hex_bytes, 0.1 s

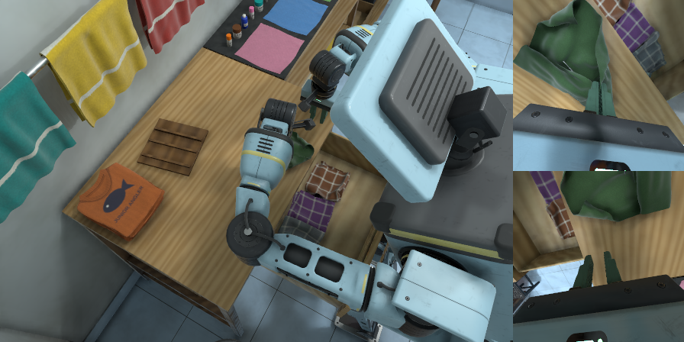R 171 949 703, 1 100 0, -88 1 48, 21. L 44 951 558, 0 100 1, 7 0 -100, 2. Base. Camera 1811, -1 88 48, 100 2 0

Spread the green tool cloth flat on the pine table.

800800800800800800CE9800800800800800800F79800800800
